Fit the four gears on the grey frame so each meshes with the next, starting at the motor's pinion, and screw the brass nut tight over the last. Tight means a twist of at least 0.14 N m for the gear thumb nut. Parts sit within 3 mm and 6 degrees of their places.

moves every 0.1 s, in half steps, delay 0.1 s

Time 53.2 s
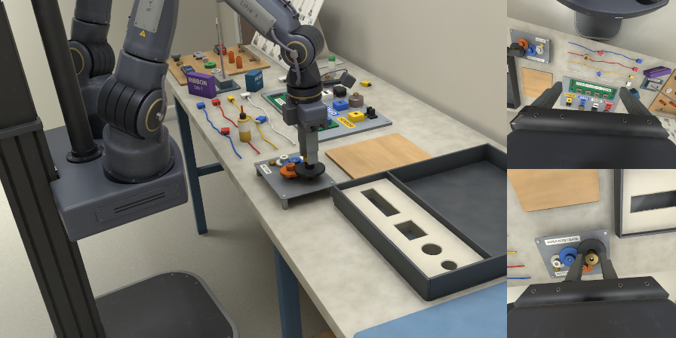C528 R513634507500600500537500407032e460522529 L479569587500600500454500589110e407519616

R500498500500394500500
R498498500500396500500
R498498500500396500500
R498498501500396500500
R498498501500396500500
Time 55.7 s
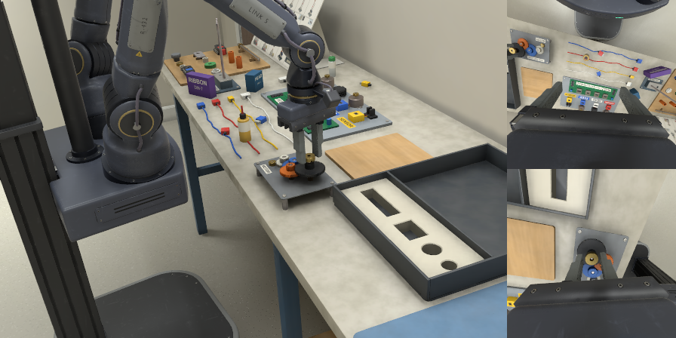C528 R513634507500600500423500436032e456522496 L479570587500600500454500589110e407519616

R498500500500402500500
R498500501500438500500
R498498501
R498498501500498500500
R498498501500500500468
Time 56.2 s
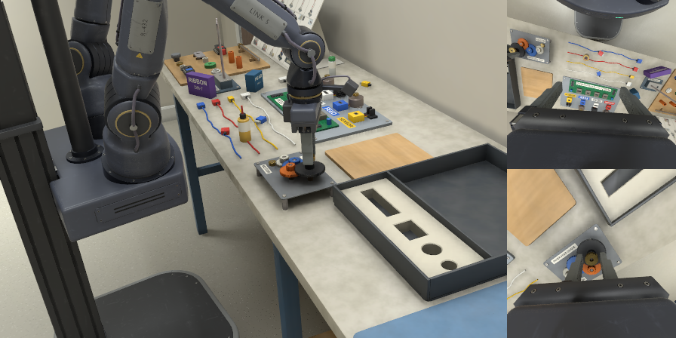C528 R513634507500600500479499402032e456522494 L479570587500600500454500589110e407519616

hold
hold
hold
R498498500
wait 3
R498498501500544498500
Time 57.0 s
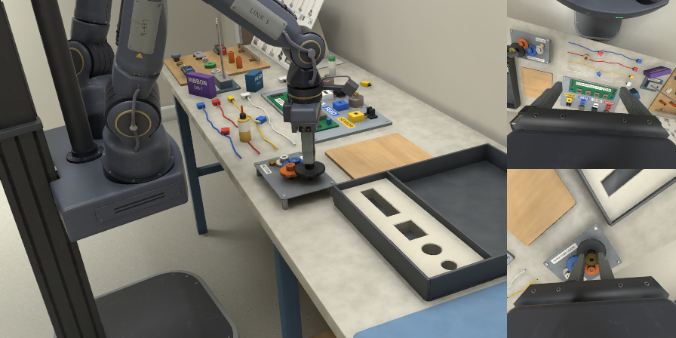C528 R513634507500600500479499402024e456522494 L479570587500600500454500589110e407519616

R498498501500588498500
R498498501500604500500
R498498501500606500500
R498498501500606500500
R498498501500604500500
